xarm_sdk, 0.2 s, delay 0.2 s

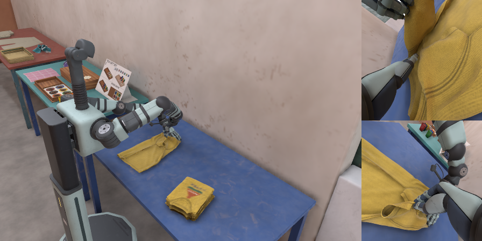R 533 -86 103, -12 -7 -99, 18 98 -10, 0, tips 13 34 105, 19 42 106, 3 40 106, -11 39 102. L 625 -6 -9, 0 -1 -100, -19 98 -1, 24, tips 46 -87 62, 22 -120 81, 3 -128 85, -15 -121 82. Base. Camera -481 -1304 1151, 59 63 -51, 74 -68 2
right.set_servo_cartesian([533.4, -85.9, 103.3, -174.5, -6.2, 168.8])
right.set_gripper_position(0)
right.move_thumb(12.9, 33.8, 104.8)
right.move_index(18.6, 42.1, 105.5)
right.move_middle(3.2, 40.4, 105.7)
right.move_ring(-10.8, 38.6, 101.8)
left.set_servo_cartesian([624.8, -6.4, -9.2, -179.2, 0.1, -168.8])
left.set_gripper_position(258)
left.move_thumb(46.3, -87.2, 62.3)
left.move_index(22.3, -120.3, 81.2)
left.move_middle(3.3, -128.3, 85.5)
left.move_ring(-14.5, -121.3, 81.6)
base.move(0.0, 0.0, 0.0)

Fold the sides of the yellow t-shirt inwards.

right.set_servo_cartesian([534.9, -87.2, 102.8, -174.5, -6.2, 168.8])
right.move_thumb(19.5, 74.2, 77.7)
right.move_index(13.8, 16.0, 89.5)
right.move_middle(4.6, 27.0, 97.9)
right.move_ring(-10.7, 38.9, 102.1)
left.set_servo_cartesian([623.8, -6.7, -11.1, -179.9, 0.0, -168.8])
left.set_gripper_position(238)
left.move_thumb(46.1, -87.2, 62.4)
left.move_index(22.6, -119.8, 81.4)
left.move_middle(4.4, -124.6, 90.7)
left.move_ring(-14.4, -121.3, 81.6)
